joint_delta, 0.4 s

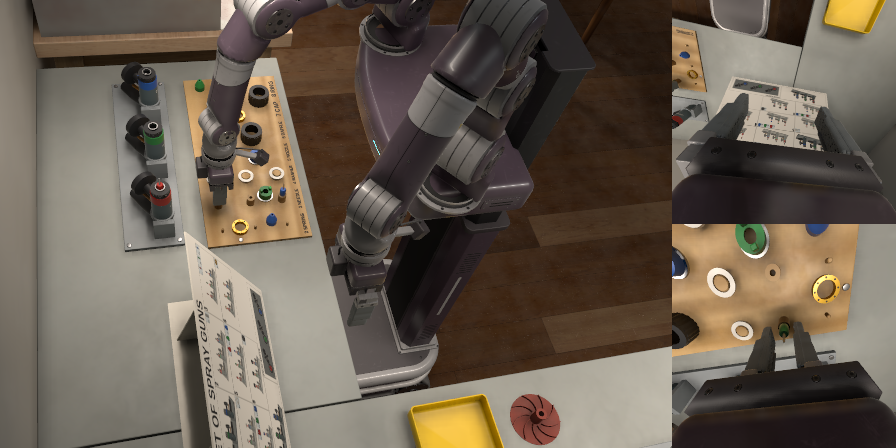R joints -19 61 23 86 1 11 19, 424 -61 50, 0 0 -100, 0 100 0, 28. L joints 38 3 14 125 0 38 -38, 283 365 358, 0 0 -100, 0 100 0, 94. Torso joints 878. Base. Camera 563 840 1315, -25 -51 -82, -96 22 15

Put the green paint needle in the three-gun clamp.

R500511501491500495500500 B500500500
